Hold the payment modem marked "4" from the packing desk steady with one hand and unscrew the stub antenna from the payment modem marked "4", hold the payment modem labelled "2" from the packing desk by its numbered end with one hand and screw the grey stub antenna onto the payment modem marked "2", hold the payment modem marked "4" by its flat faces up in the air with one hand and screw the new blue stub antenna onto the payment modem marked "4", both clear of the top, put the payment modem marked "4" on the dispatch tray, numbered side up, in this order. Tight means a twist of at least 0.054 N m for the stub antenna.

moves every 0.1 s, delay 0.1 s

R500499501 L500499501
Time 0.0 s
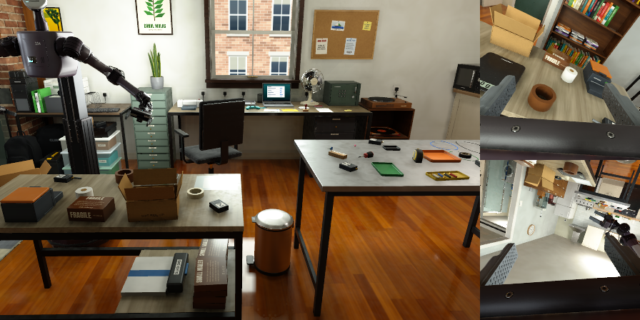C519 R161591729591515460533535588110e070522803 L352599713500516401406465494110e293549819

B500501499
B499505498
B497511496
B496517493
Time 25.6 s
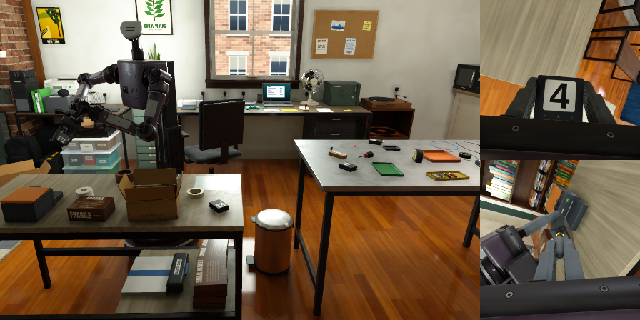C519 R260607690506532405444579524009e242557825 L263617669448573456430434473054e376605678

R502498499496481556500
R502497499495481556500e497496496
R503497499495481556500
R503497499496481556500
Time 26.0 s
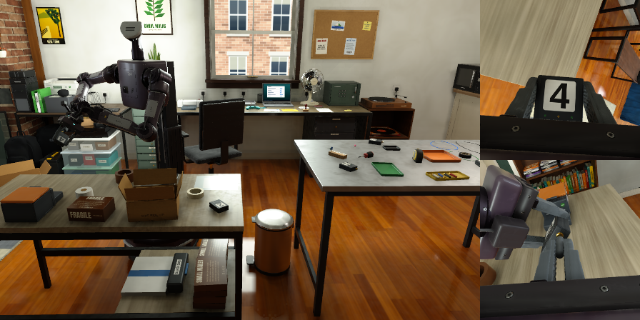C519 R259607690505533406400509498009e242556825 L263617669448573456430434473054e376605679

R504498499496481556500
R504497499495480555500
R504498499495480555500
R505498499496480556500
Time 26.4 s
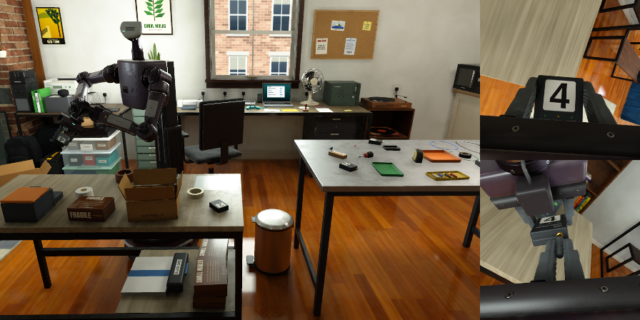C519 R259607690505533406432432473009e241555824 L263617669448573456430434474054e376605679

R505498499496480556500
R505498499496480555500
R505499500496480556500
R505499500496480556500e497496496
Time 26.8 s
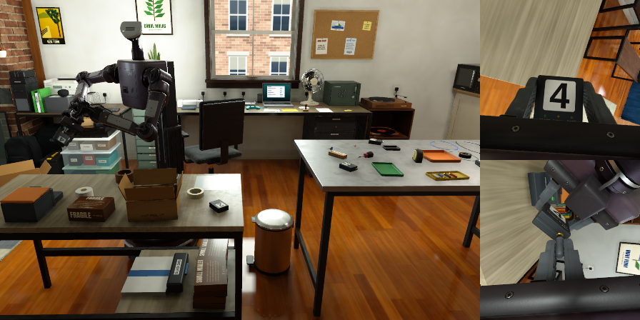C519 R259607690505533406515406468009e241555824 L263617669448573456429434474054e376605679

R505500500496480555500
R504500499496480555500
R504500500496480556500
R504500500496480556500
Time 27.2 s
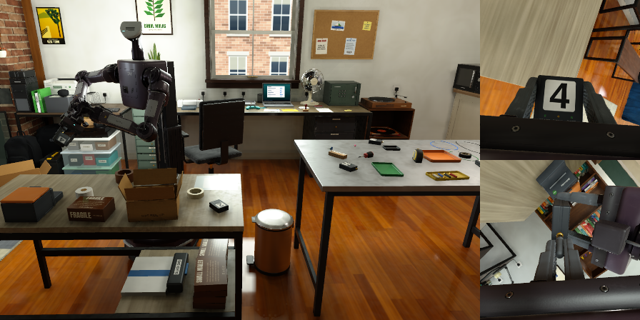C519 R259607690505532406587451488009e240553823 L263618669448573456429434474054e376605678

R503500500496481555500
R503500500496481556500
R503500500496482552510
R502499500498488532508
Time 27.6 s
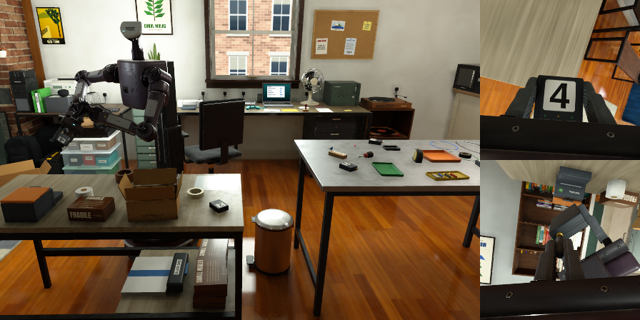C519 R260607690505532405593534516009e240553823 L263618669449573455429434474054e376604677

R502499500499496511500
hold
hold
hold
